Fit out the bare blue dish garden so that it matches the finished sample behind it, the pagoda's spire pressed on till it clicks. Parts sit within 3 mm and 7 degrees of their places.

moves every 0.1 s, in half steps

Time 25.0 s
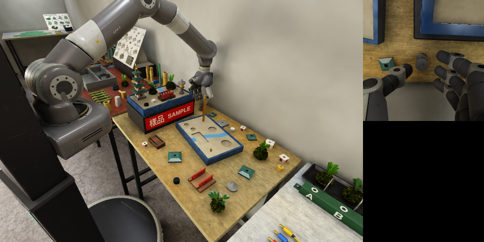C535 R529631492497600504440495580040t500467675i530531678m500531678r470531678e464508440

R500530500
R500526500
R500516500t500507500i500491500m500492500r500492500
R501508499t500511500i500488500m500489500r500488500
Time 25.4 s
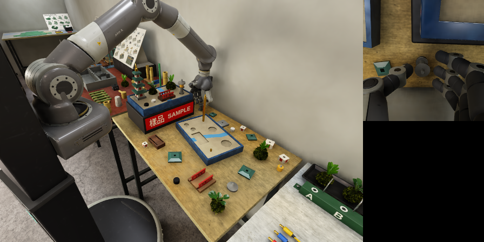C535 R529636492497600504440495580033t500470675i530527678m500527678r470527678e466511441

R501504499t500511500i500489500m500489500r500488500
Rt500502500i500499500m500499500r500499500
Rt500503498i500501499m500498498r500501499
Ri500501499m500497498
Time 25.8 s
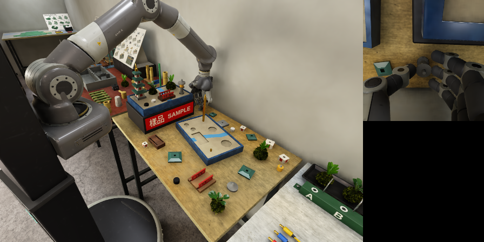C535 R529636492497600504440495580027t500475675i530522678m500525678r470522678e466511441

Rt500506498i500497499m500494499r500498499
Rt500505499
hold
R500494500
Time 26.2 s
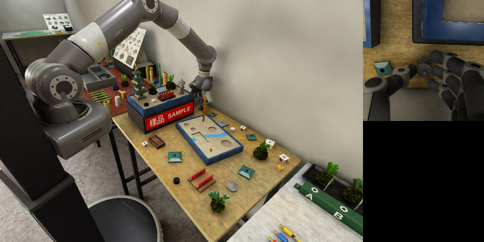C535 R529636492497600504440495580026t500476675i530519677m500525679r470520677e466511441

R501482499
R511466486
R528454466
R547456442501500501500
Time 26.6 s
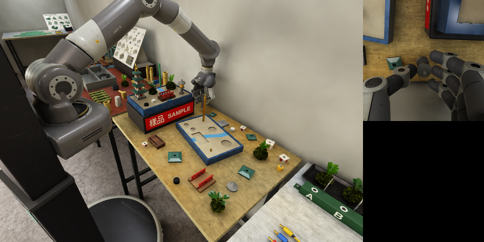C535 R534628487497600504440495580026t500476675i530519677m500525679r470520677e466507438

R563468419
R568480404
R565484398e531490455
R555486394e525488455
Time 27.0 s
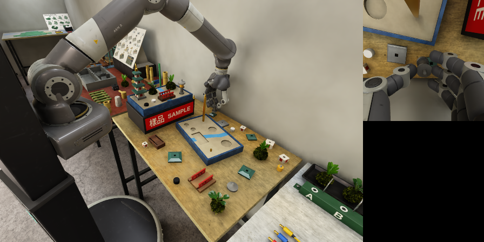C535 R548624465497600505440494580026t500476675i530519677m500525679r470520677e473504427

R545488390e523482449
R534488384e517474446
R518486380e508468443
R498486380500500500500e500462443
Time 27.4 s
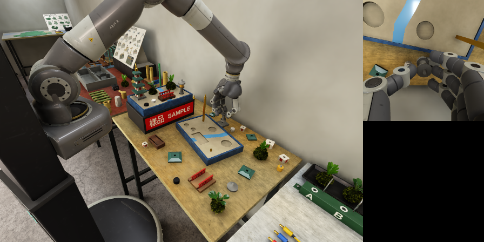C535 R553621439497600505440494580026t500476675i530519677m500525679r470520677e476498415

R484486383e490456445
R471486384e483454446
R457486387e476454445
R447488391501500501500e472454449
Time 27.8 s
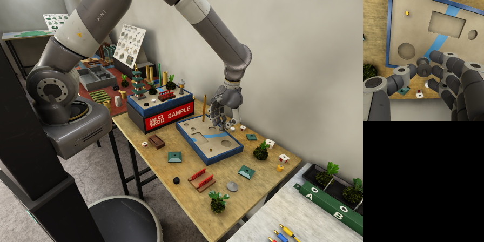C535 R545618414497600506440494580026t500476675i530519677m500525679r470520677e472488402

R442494397t500503499m500493497
R445506411
R455520429
R469528455
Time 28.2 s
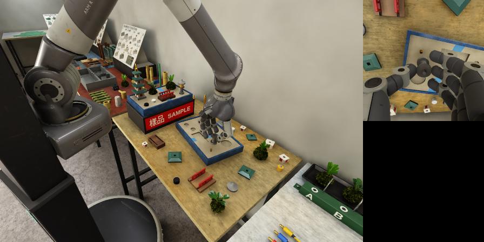C535 R533621396497600506440493580026t500475675i530519677m500524678r470520677e467480393

R484530479
R494522494
hold
R500500500
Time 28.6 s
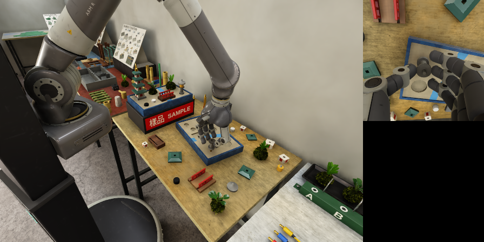C535 R532624394496600506440493580026t500475675i530519677m500524678r470520677e469482392

hold
hold
R501510501499500501500
R501518501
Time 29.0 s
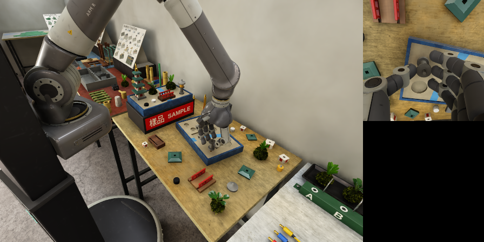C535 R532626394496600505440493580026t500475675i530519677m500524678r470520677e469482392

R501520501
R499516501499500499500m500495499
R499510499t500501500m500498500
Rt500499500i500501500m500501500r500501500
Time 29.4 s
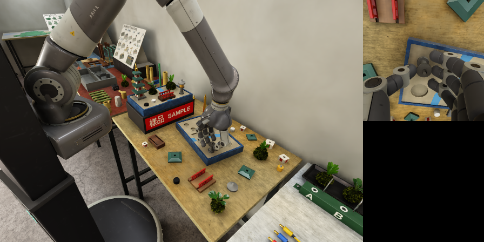C535 R532629394496600505440494580027t500475675i530519677m500525678r470520677e471484393

Rt500498500i500503500m500502500r500503500
Rt500496500i500504500m500503500r500504500
Rt500495500i500505500m500504500r500505500
Rt500495500i500508500r500507500
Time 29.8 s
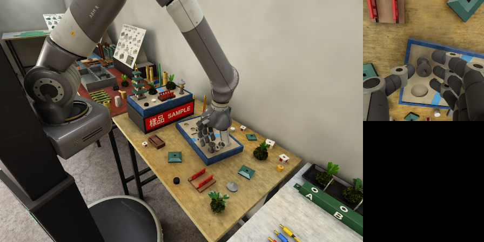C535 R532629394496600505440494580035t500471675i530524677m500529678r470525677e471484393

Rt500496500i500507501r500506501
R500498500t500496500i500507501m500502500r500506501
R504484501t500489501i500512501m500510500r500512501
R513468501500502500500t500486500i500515500m500514499r500514500
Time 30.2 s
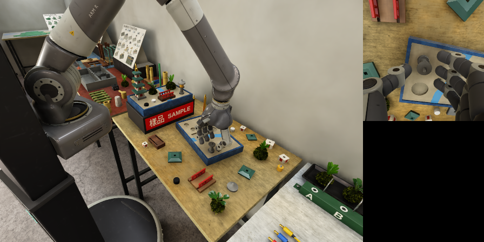C535 R533626394496600505440494580049t500463676i530535678m500535678r470535678e471483393

R537462500500504500500t500488500m500511500
R564464501499508499500i500506500m500506500r500506500
R593472503497510500500
R613478503496510499500
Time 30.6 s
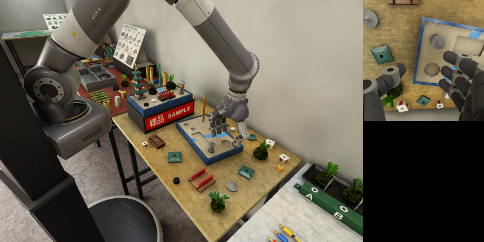C535 R549619394497600504445495584066t500454676i530544678m500544678r470544678e473486394

R620482501497512497500e552560518
R619482503497512497500e554566514
R612482504497512497500e552568507
R603486501496512496500
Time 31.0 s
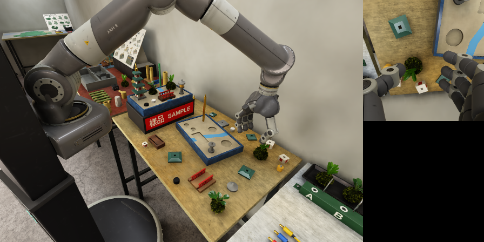C535 R575615394498600501453498588066t500454676i530544678m500544678r470544678e486501396

R582500500499508496500
R559516503499506496500
R534524500
R513524501
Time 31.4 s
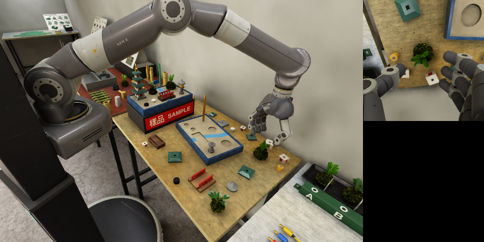C535 R586619394499600500457500590066t500454676i530544678m500544678r470544678e494514396

R503514500
hold
hold
hold
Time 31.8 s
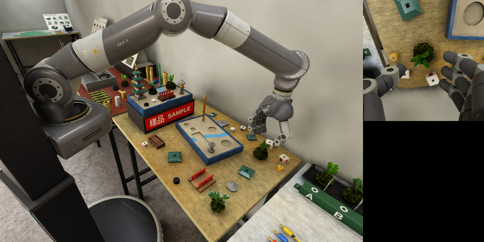C535 R586620394500600500457500590066t500454676i530544678m500544678r470544678e494515396

R496514499
R493530496
R494554497
R499570499
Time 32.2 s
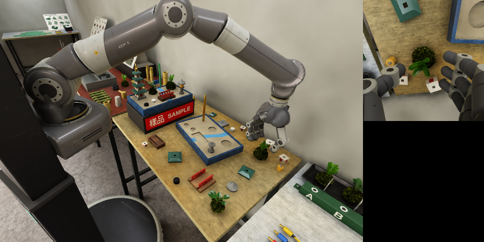C535 R585628394500600500457500590066t500454676i530544678m500544678r470544678e495517396

R499572499
R500558500
R500536500
R500522500t500504500i500496500m500496500r500496500
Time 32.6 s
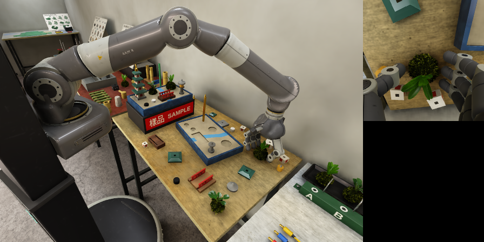C535 R585640393500600500457500590066t500454676i530544678m500544678r470544678e498524395

R500510500t500512500i500488500m500488500r500488500
Rt500512500i500488500m500488500r500488500
Rt500512500i500489500m500489500r500489500
Rt500503500i500498500m500498500r500499500
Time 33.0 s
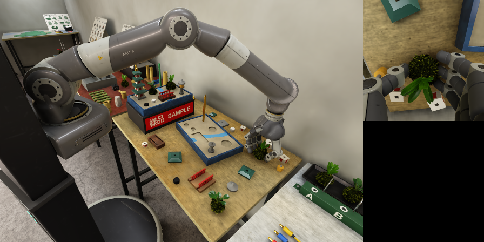C535 R585641394500600500457500590045t500465676i530531678m500533679r470531678e498525395

R500500500t500504499i500499499m500497499r500499499
hold
Rt500505499i500497500m500494499r500497500
Ri500498500
R500498500
R499488501
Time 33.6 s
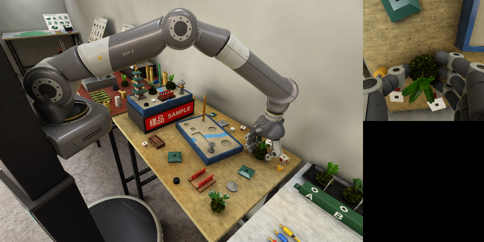C535 R585641393500600500457500590045t500466676i530529678m500534679r470529678e498525395

R494474503500498500500t500505499i500499500m500493499
R477454509500490500500
R456444516500480500500
R427450526500466500500e452414514
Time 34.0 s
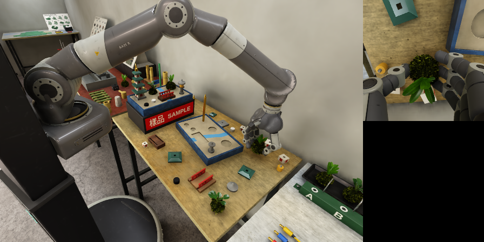C535 R580632396501600500450500586044t500466676i530528678m500534679r470529678e494514396

R402466536500454503500e442410516
R395478540500452503500
R402486536500454500500
R422500527499462501500
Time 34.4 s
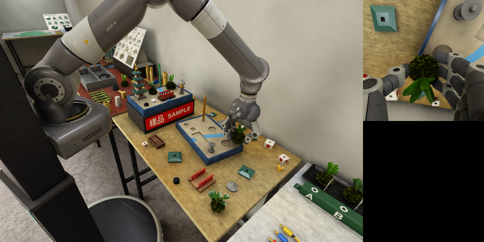C535 R559627404501600500423500563044t500466676i530528678m500534679r470529678e481496398

R445512521500474503500
R470524513500486503500
R489524503
R497514503
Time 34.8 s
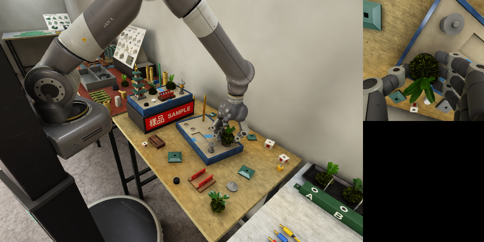C535 R551630407500600500415500553044t500466676i530528678m500534679r470529678e480494399

hold
R500500500
hold
hold
R500506500
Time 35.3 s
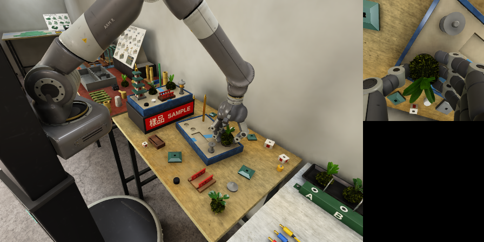C535 R551631407500600500415500553044t500466676i530528678m500534679r470529678e480494399

R499512499
R499514499
R500512500t500503500m500494499
Rt500501500m500498500
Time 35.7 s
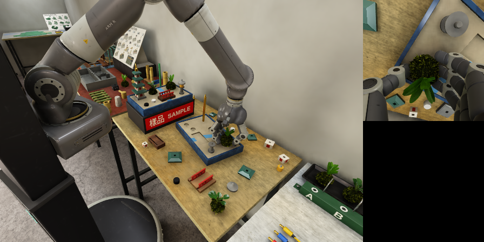C535 R551634407500600500415500553045t500466676i530528678m500534679r470529678e481496399

R500502500t500499500i500501500m500501500r500501500
Rt500498500i500503500m500502500r500503500
Rt500497500i500504500m500503500r500504500
Rt500496500i500505500m500504500r500505500
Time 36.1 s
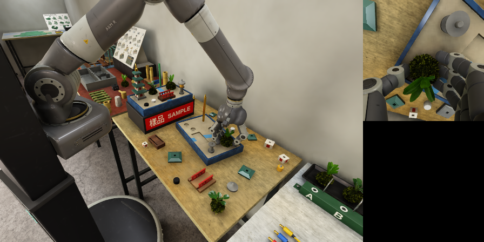C535 R551634407500600500415500553049t500464676i530531678m500536679r470531678e481496399

Rt500493500i500509500m500505499r500509500
Rt500495500m500503499
hold
Rt500497500i500503500m500501500r500503500
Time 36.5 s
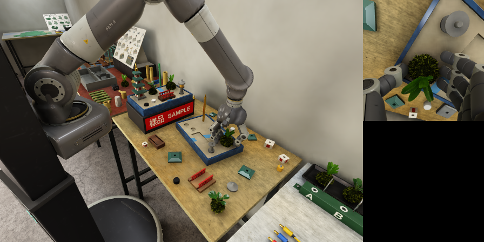C535 R551634407500600500415500553057t500459676i530539678m500540678r470539678e481496399

R501484499t500495500i500504500m500502500r500503500
R501460499t500494500
R500426500t500497500
R500402500
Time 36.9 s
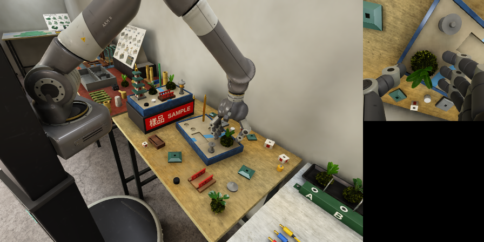C535 R551626407500600500415500553063t500455676i530542678m500542678r470542678e477491398

R503398497500498500500m500501500e458458494
R513410493t500503500i500497500m500496500r500497500
R540434477500496500500t500512500i500489500m500488500r500488500
R568454457500494500500t500512500i500488500m500488500
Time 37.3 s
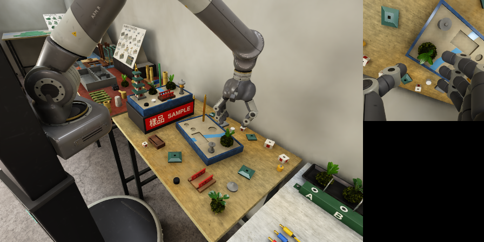C535 R555606404501600500414501551056t500458676i530539678m500538678r470538678e471485395

R590470443500492503500t500512500i500488500m500489500r500489500e552540459
R602476438499492501500t500506500i500496500r500495500e566554442
R593482440500492500500t500505500i500496500r500497500e559556443
R578484450501492499500t500503499i500499500m500498499e549554450
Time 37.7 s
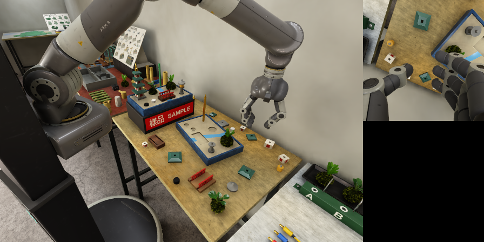C535 R575600391499600500411499546035t500469676i530529678m500527678r470528678e484495385

R569486459500494497500t500502500i500498500m500500499r500499500e544556448
R551490469500496497500e534544452
R531494480m500501500e520530463
R518494490e514522472
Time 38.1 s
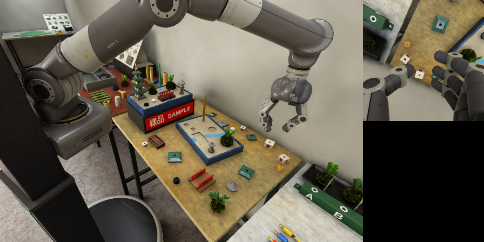C535 R587598384500600500410500543033t500471676i530527678m500527677r470527678e491506375

R517496491500498500500e513524476
R517498489e514524475
R518498490500498500500e514528472
R517496489e514532472
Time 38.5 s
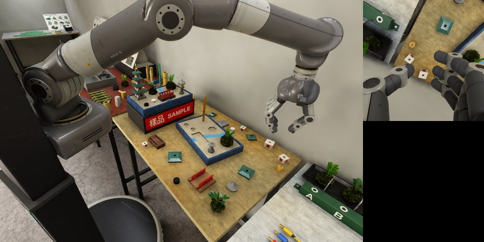C535 R590597381499600500409499542033t500471676i530527678m500527677r470527678e494511369

R516498493500498500500e514538469
R517500494500496500500e517548463
R518498487e515554462
R514502489e514554463
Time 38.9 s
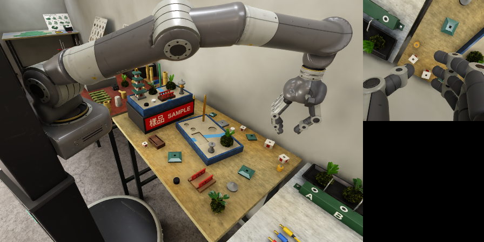C535 R594596379499600500408499540033t500471676i530527678m500527678r470527678e498522361

R510504490e511552469
R507502493499502499500e504530482
hold
hold
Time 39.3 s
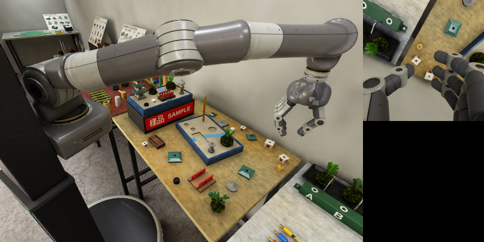C535 R596597378500600500409500541033t500471676i530527678m500527678r470527678e499529357

hold
hold
R500514500500502500500
R503534500500506500500
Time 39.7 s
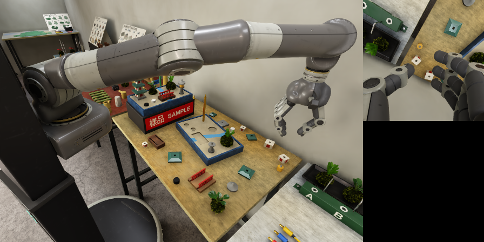C535 R596598378500600500409500541033t500471676i530527678m500527678r470527678e499529357

R506564497500512500500
R508590497500516500500
R508604497501520499500e513558490
R508608497501520499500e511566491
